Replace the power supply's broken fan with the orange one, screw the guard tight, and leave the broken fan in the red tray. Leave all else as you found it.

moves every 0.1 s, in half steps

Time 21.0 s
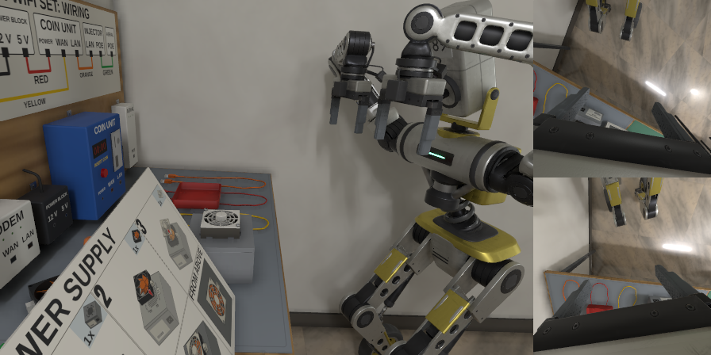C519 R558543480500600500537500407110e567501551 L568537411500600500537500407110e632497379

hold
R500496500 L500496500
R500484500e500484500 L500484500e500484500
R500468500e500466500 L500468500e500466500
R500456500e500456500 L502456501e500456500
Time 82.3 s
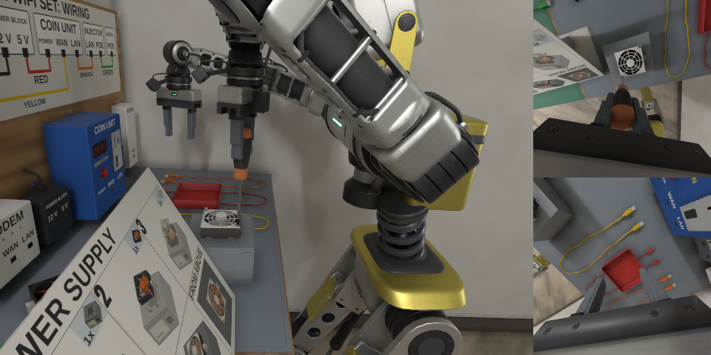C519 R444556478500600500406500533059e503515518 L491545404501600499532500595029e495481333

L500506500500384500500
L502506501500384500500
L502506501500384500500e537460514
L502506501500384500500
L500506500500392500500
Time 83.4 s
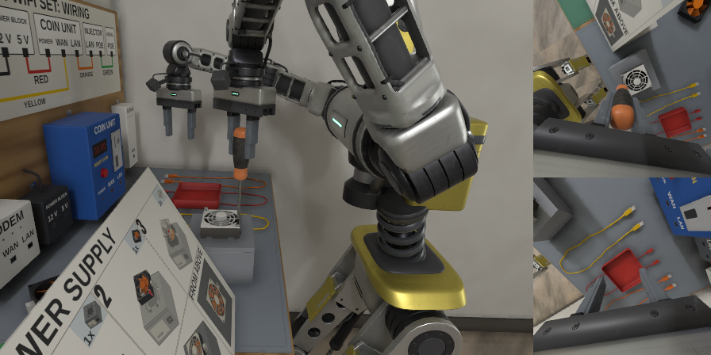C519 R444556478500600500406500533059e503515518 L491545405500600501420500560029e507468337

L501488498500548500500
L501494498500594500500
L500500500498618499500
L499500502498622499500
L500500500501622498500e465538490
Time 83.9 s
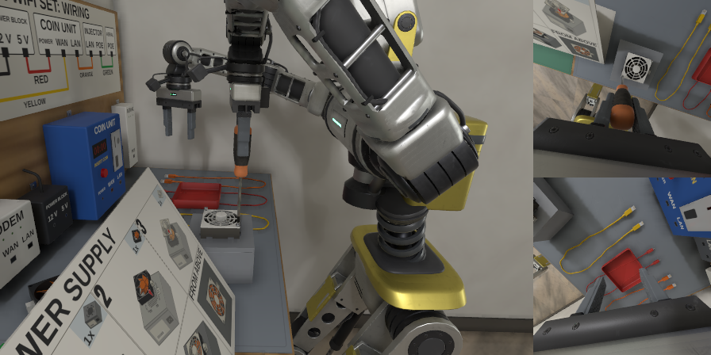C519 R444556478500600500406500533059e503515518 L491544405501600500497500600029e499476334

L500500497501622498500
L500500497500622500500
L500500500500620500500
L500500500500620500500
L500500500500622500500e477534501
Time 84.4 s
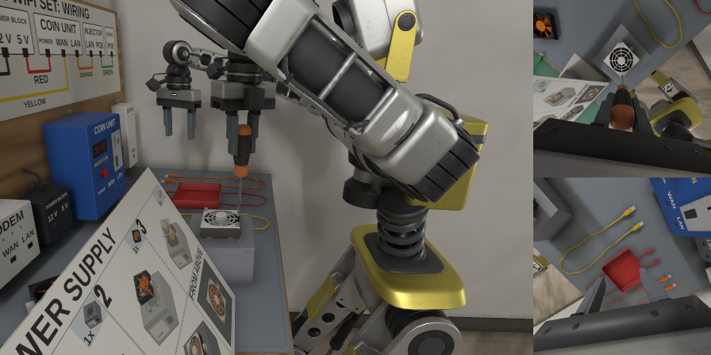C519 R444556478500600500406500533059e503515518 L491544404500600499588500547029e491487333

L498500499498622499500
L499500502498622499500
L499502502500622500500
L500502500500622500500e484532501
L500500500500622500500
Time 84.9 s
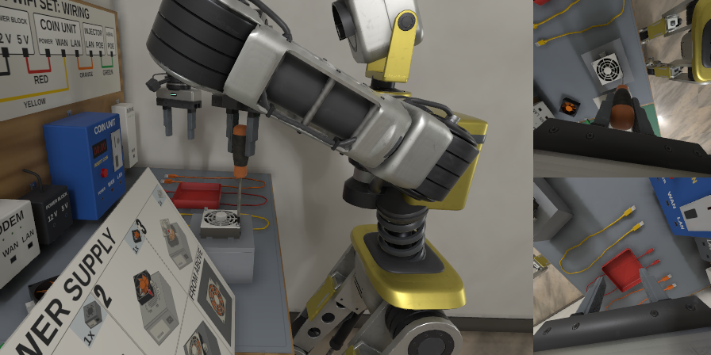C519 R444556478500600500406500533059e503515518 L491544404499600499581500441029e485496333

L499498502500622500500
L499500502498622499500
L499500502498622499500e491522506
L500500500500622500500e500504500
L502500501500622500500e498506499
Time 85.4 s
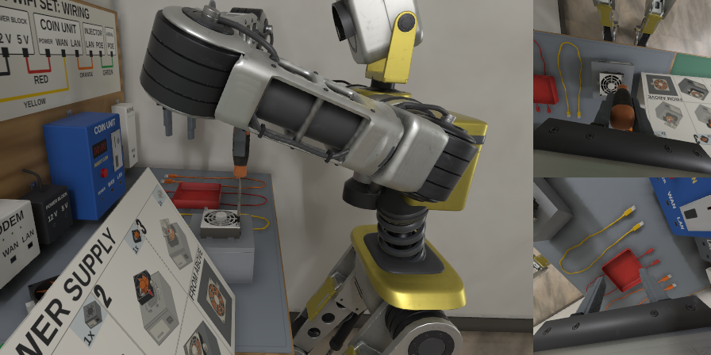C519 R444556478500600500406500533059e503515518 L491544405499600500482500402029e483503334

L502500501500622500500e500500500
L499502502500614500500
L500506500500572500500e497508500
L500514500500520500500
L500510500499456502500
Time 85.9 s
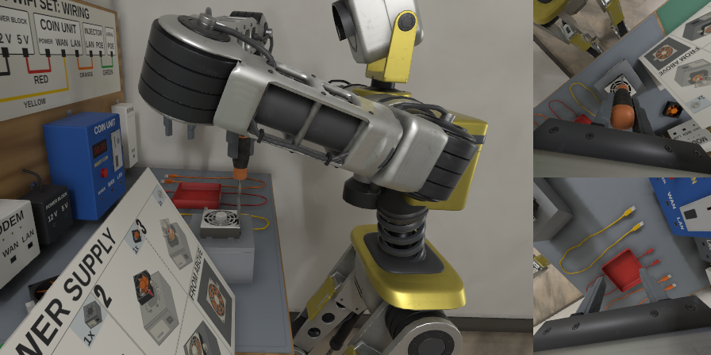C519 R444556478500600500406500533059e503515518 L491545405499600501430500429029e482504334

L500504500500406500500
L500504500500382500500
L500504497502376501500e515466493
L501504498502376501500
L501504498502376501500e518464496
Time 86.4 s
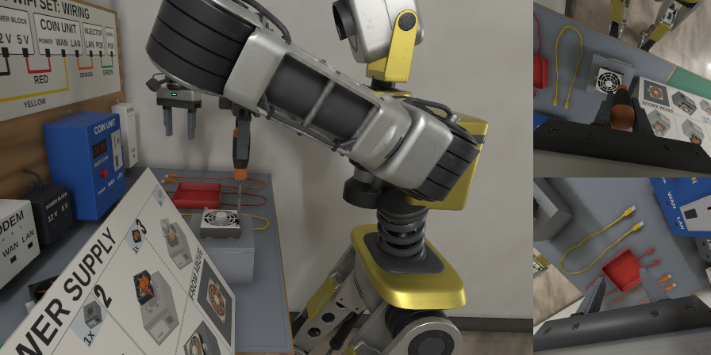C519 R444556478500600500406500533059e503515518 L491545405498600500527500404029e485497333

L500504500500376500500
L500504500501376498500
L501504498500376500500
L503504500502376501500
L503504500502376501500
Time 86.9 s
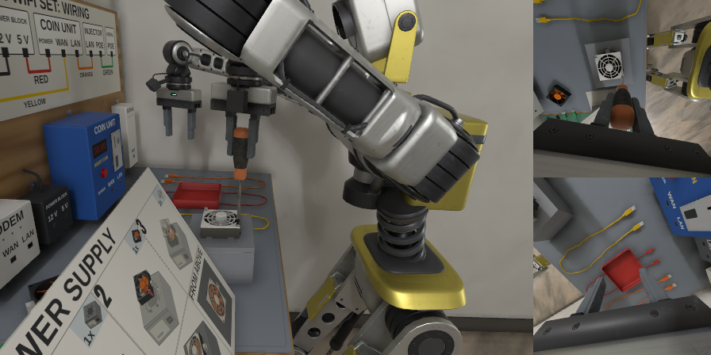C519 R444556478500600500406500533059e503515518 L491545404499600499598500483029e490488333

L502504501500376500500
L502504501500376500500
L502504501500376500500e529460504
L503504500502376501500
L502504501502376501500
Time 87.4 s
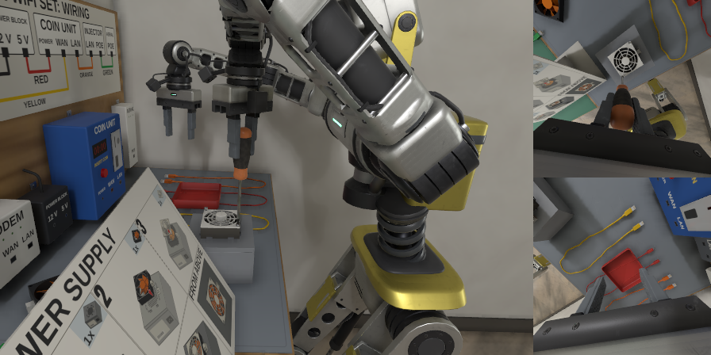C519 R444556478500600500406500533059e503515518 L491545404500600499559500581029e497479334

L502504501500376500500
L500504500500376500500e537458514
L502504501500376500500
L502504501500376500500
L502504501500376500500e546460525
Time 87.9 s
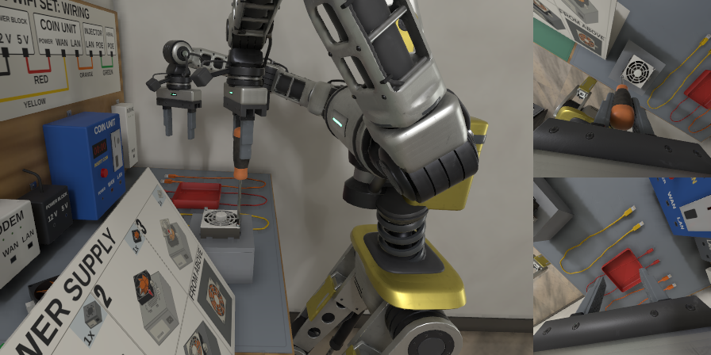C519 R444556478500600500406500533059e503515518 L491545405501600500453500588029e506469337

L500504500500384500500
L500504500500426500500
L500504500500470500500
hold
hold
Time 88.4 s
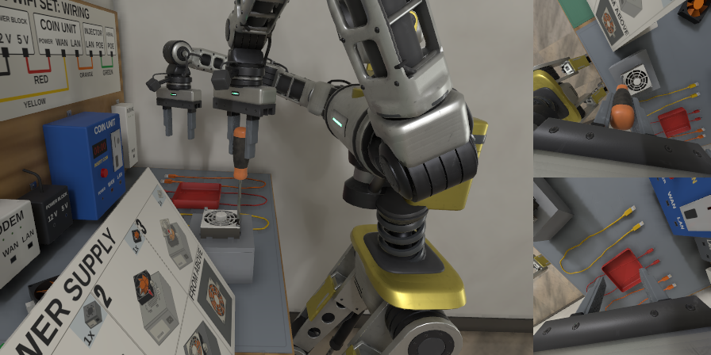C519 R444556478500600500406500533059e503515518 L491545405500600501419500559029e513463341

L500496500
L500490500500508500500
L500490500500550500500
L501496498498594499500
L501500498498616499500
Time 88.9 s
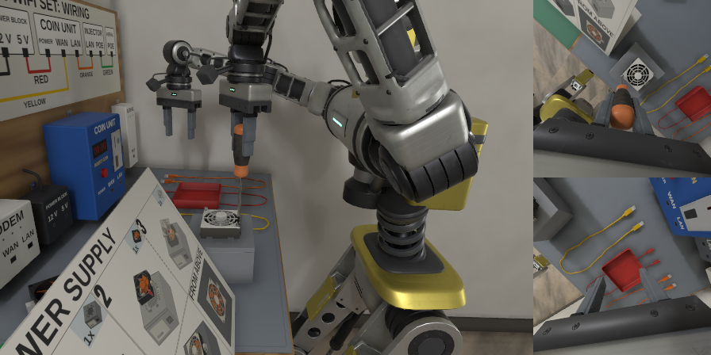C519 R444556478500600500406500533059e503515518 L491544405501600500454500589029e509466338

L500500500501622498500e458538480
L500500500501622498500
L498500499500622500500
L498500499500622500500
L500500500500622500500
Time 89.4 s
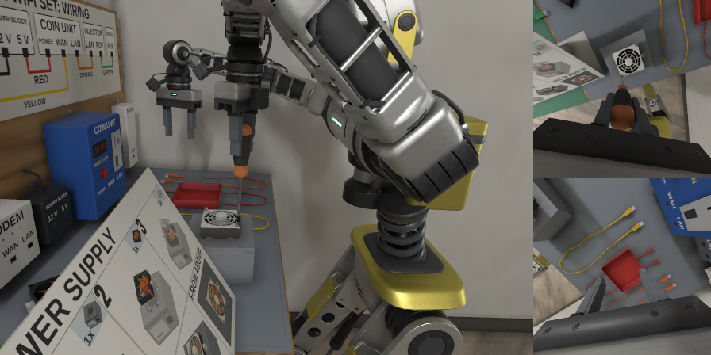C519 R444556478500600500406500533059e503515518 L491544404501600499560500580029e498477334

L500500500500622500500e472536495
L500500500500622500500
L500500500500622500500
L498500499498622499500e476536500
L497500500498622499500
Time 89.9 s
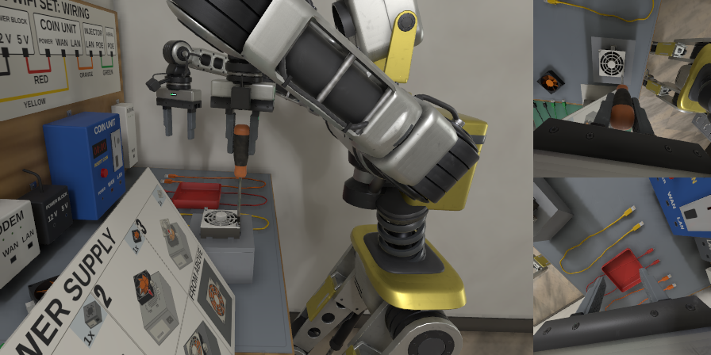C519 R444556478500600500406500533059e503515518 L491544404500600499598500481029e490487333

L499500502500622500500
L499500502500622500500e482534502
L500500500500622500500
L500500503498622499500
L502500501498622499500
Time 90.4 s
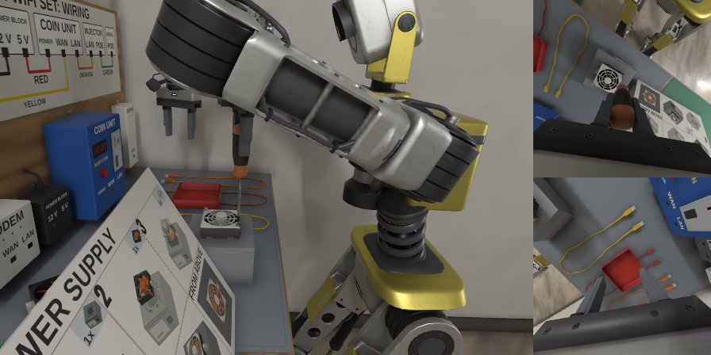C519 R444556478500600500406500533059e503515518 L491544405499600499526500403029e485497333

L499500502500622500500e487530505
L500500500500622500500
L502500501500622500500e494512501
L502502501498614499500e497506500
L500506500499572502500
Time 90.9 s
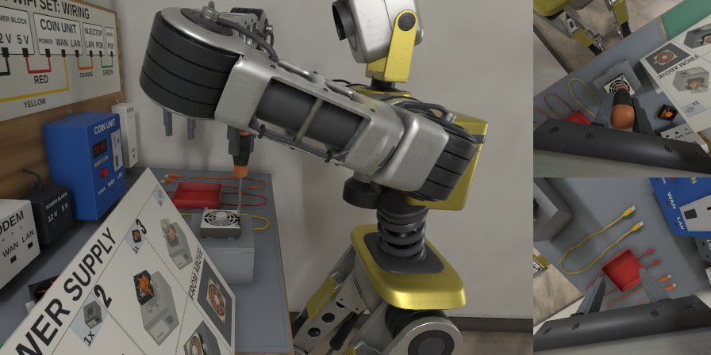C519 R444556478500600500406500533059e503515518 L491544405499600501429500430029e483503334

L500512500500518500500
L500510500500454500500
L500506500500406500500e511474495
L500506500500382500500
L498504499500376500500
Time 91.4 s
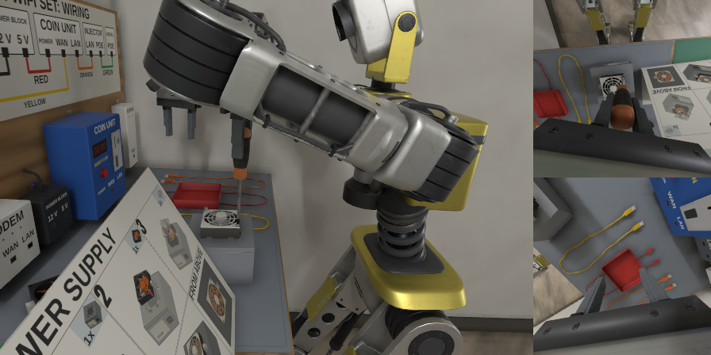C519 R444556478500600500406500533059e503515518 L491545405499600500483499401029e484499334

L501504498502376501500e516466494
L501504498502376501500
L501504498502376501500
L500504500501376498500
L500504500500376500500
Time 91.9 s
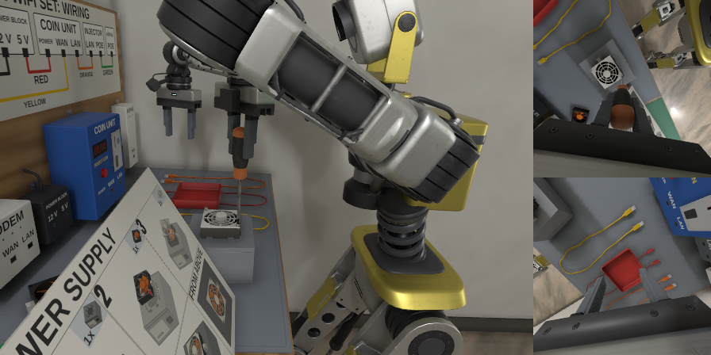C519 R444556478500600500406500533059e503515518 L491545404499600499581500442029e488491333

L501504498500376500500
L503504500502376501500
L503504500502376501500
L502504501500376500500e526460504
L502504501500376500500
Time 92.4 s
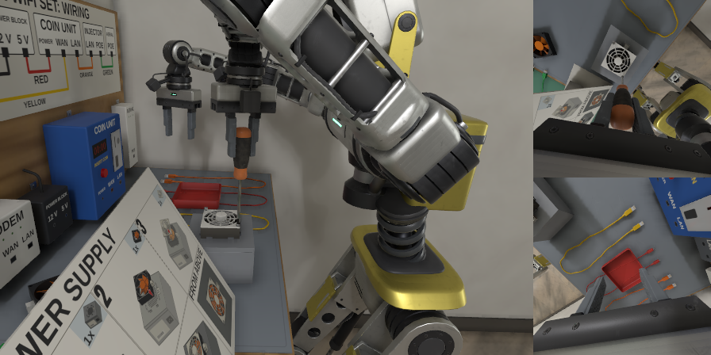C519 R444556478500600500406500533059e503515518 L491545404500600499588500548029e494482333

L502504501500376500500
L502504501500376500500e533460509
L502504501500376500500
L502504501500376500500
L502504501500376500500e542458517
